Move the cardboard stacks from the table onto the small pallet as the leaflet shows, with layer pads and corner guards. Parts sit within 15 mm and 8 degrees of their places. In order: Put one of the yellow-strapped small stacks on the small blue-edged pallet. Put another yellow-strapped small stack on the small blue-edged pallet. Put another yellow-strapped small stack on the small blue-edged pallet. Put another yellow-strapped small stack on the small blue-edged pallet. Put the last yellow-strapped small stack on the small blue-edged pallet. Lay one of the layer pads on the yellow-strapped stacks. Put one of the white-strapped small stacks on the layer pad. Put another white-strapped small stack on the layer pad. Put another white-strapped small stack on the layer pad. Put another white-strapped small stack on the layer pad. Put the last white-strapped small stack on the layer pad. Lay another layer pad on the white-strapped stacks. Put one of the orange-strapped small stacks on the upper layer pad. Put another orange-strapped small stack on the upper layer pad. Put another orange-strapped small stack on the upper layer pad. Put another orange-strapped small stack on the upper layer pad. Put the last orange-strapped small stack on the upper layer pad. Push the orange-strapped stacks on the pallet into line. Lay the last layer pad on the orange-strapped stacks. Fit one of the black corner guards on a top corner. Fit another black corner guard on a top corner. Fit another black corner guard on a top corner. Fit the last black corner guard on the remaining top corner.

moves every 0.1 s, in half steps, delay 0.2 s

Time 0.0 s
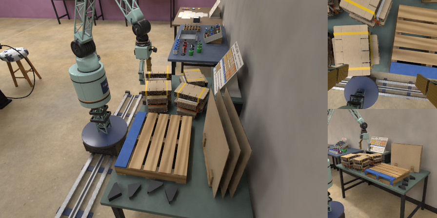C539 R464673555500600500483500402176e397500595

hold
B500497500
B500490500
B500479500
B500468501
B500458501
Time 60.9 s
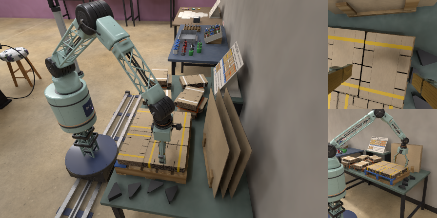C539 R497716431503599516484516403162e426553472

B500474500
B500463500
B500454500
B500447500
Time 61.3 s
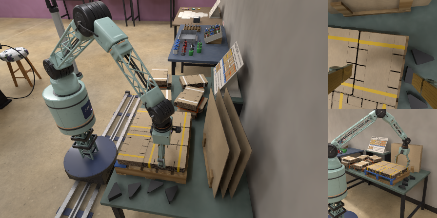C539 R496716423503599516484516403162e425553466

B499442500
B499438500
B500436500
B500437500
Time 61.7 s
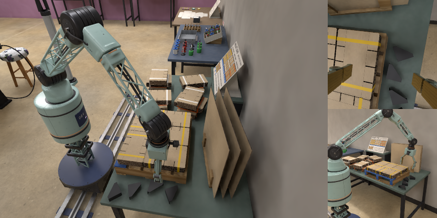C539 R492716401503599516484516403162e421553445

B500440500
B500444500
B500450500
B500458500
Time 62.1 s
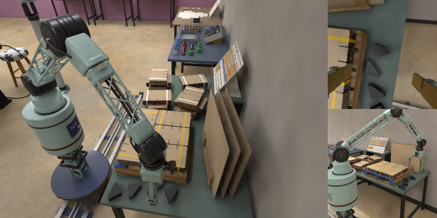C539 R487716374503599516483517403162e417553418

B500467500
B500477500
B500488500
hold
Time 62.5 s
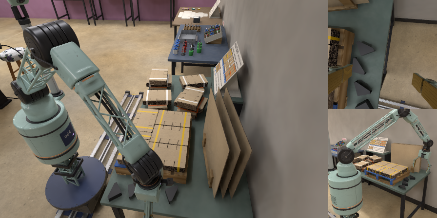C539 R484716357503599517484517403162e414553399

hold
hold
hold
R500498500
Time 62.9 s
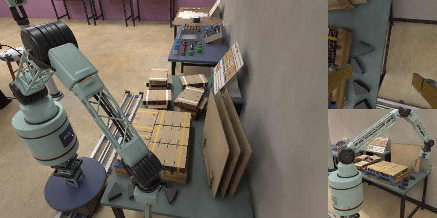C539 R484716356503599516484517403162e413553397

R500486500
R500470500
R504446505500492507500
R508430510498486515500
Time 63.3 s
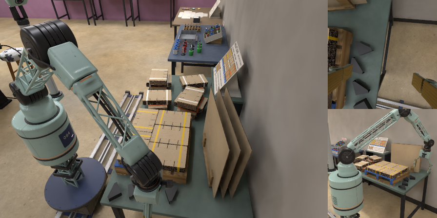C539 R484714356503599516484516403162e413552397

R520430521497486517500
R525442529498486515490
R526460530495480513500
R527472528493472512481
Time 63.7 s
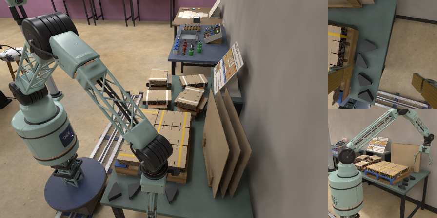C539 R487700359494599514491514401162e414548402

R536468540492468509500
R550462553490468508485
R560450566488468509500
R565446571487466511487
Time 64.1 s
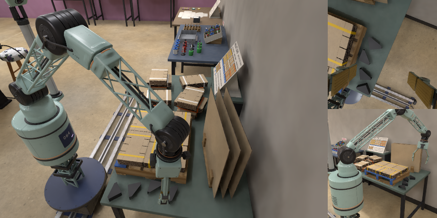C539 R494693366485599507510509401140e419548411

R568446573487464511500
R568444573489464510488
R568446573489464510500
R566448572488464509487
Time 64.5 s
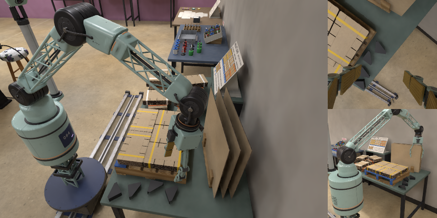C539 R507681381479597493535501406118e427547427

R567446575488464509500
R568446573488464509487
R569448572488464509500
R568448573488464509488
